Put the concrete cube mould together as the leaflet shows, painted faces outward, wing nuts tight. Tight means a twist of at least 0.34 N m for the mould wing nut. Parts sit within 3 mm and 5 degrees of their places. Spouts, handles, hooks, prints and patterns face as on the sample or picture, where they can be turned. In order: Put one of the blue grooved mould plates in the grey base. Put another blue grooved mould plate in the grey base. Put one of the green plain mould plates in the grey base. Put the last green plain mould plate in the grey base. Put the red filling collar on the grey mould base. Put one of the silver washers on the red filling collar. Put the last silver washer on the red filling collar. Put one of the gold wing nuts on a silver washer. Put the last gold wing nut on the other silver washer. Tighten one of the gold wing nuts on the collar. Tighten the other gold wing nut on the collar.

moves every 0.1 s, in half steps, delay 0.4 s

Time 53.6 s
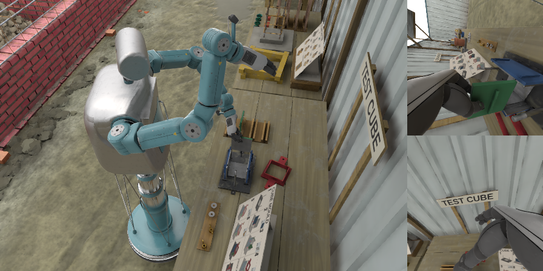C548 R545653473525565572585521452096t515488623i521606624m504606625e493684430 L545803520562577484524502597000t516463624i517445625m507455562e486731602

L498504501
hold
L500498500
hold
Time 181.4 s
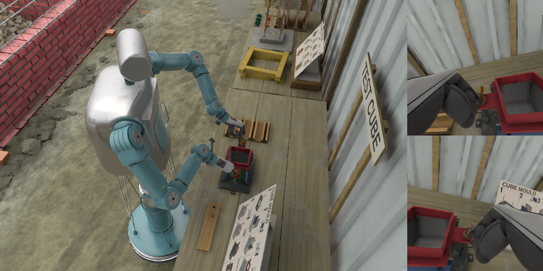C548 R531818482533590529580490441000t521544581i517549625m506544574e458779420 L544818534515590459401510486000t521456580i517452625m506456574e482738604

R519502462 L520502464
R504504456i499504501 L505500458
R487504460i499504501 L487500460i499494502
R474502467i499505501 L472500467i499494502
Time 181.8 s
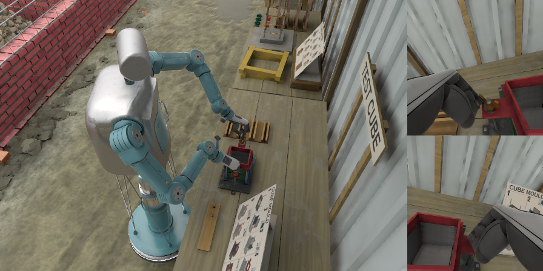C548 R538818485533590529580490441000t521544581i518545624m506544574e463777423 L551818537515590459402510485000t521456580i518454624m506456574e484737602

R464502480i499505502 L461500479
R459502497i499505502e482504485 L458502495
R461500517 L462502513i499500500
R470500529 L469502527i500501499e484494529
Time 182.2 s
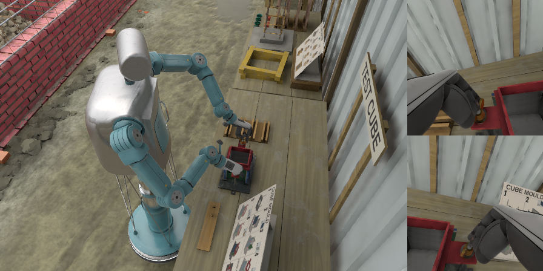C548 R540818477533590529580490441000t521544580i518546624m506544574e462776418 L553818530515590460402510485000t521456580i517452625m506456574e487738597

R484502539i500499500 L484502539i500502499
R501502542i500498499 L499502549i500503499
R518500540 L517502545i500503499
R534498533 L531504536i500503499
